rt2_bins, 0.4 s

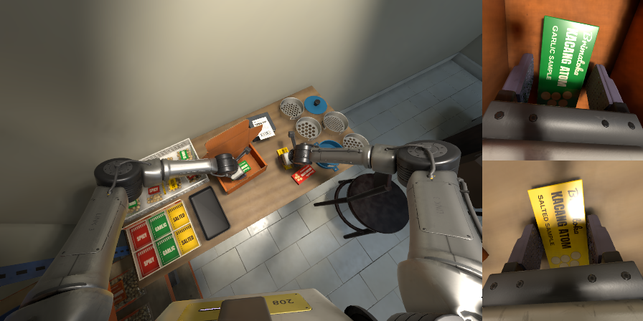R 515 -256 23, 33 9 -94, 26 -97 0, 58. L 469 -11 26, 16 -30 -94, -88 -48 0, 68. Base. Head -5 69. Camera 216 -5 796, 36 -3 -93, -8 -100 0

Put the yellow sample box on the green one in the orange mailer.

0 128 128 128 128 128 128 119 128 128 128 128 128 128 71 128 128 128 128 128
